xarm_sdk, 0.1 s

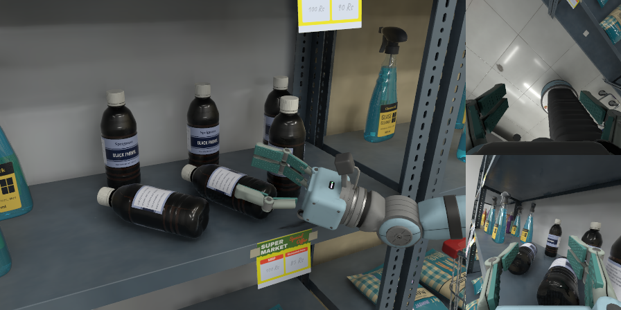R 483 -502 99, 98 7 21, 2 -98 21, 87. L 552 212 5, 0 0 -100, 0 -100 0, 120. Camera 319 59 372, 31 -87 -38, -94 -34 1
right.set_servo_cartesian([483.1, -501.8, 99.2, 45.2, -72.6, 137.3])
right.set_gripper_position(614)
left.set_servo_cartesian([552.0, 211.6, 4.6, -179.9, 0.0, 0.0])
left.set_gripper_position(850)

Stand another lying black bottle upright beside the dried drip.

right.set_servo_cartesian([517.9, -509.2, 100.9, 79.0, -79.0, 102.5])
left.set_servo_cartesian([552.0, 211.8, 4.5, -180.0, 0.0, 0.0])
